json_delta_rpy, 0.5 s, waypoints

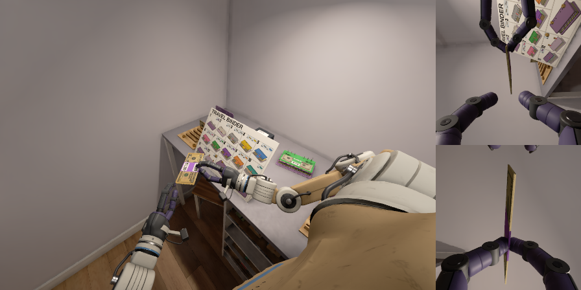R 434 -270 230, 90 43 1, -1 0 100, 0, tips 0 -6 144, 0 5 145. L 407 -152 230, 66 -75 0, 0 0 -100, 24, tips 0 20 146, 0 -20 147. Base. Head -40 39. Camera 79 -58 669, 59 -50 -63, -65 -76 0

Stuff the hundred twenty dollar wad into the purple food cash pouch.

{"right": {"position": {"x": -2.5, "y": -0.1, "z": 0.8}, "rotation": {"roll": 0.9, "pitch": -0.5, "yaw": 0.1}, "thumb": {"thumb_x": 0.0, "thumb_y": 27.9, "thumb_z": -19.2}, "index": {"index_x": 0.0, "index_y": -40.9, "index_z": -32.7}}, "left": {"position": {"x": 2.0, "y": -3.2, "z": -0.7}, "rotation": {"roll": 0.0, "pitch": 1.1, "yaw": 0.0}, "grip": 0.11, "thumb": {"thumb_x": 0.0, "thumb_y": -5.0, "thumb_z": 0.0}, "index": {"index_x": 0.0, "index_y": 6.0, "index_z": 0.0}}, "base": {"forward": -0.8, "left": 0.2, "turn_left": 0.0}, "head": {"pan": 0.1, "tilt": 0.0}}
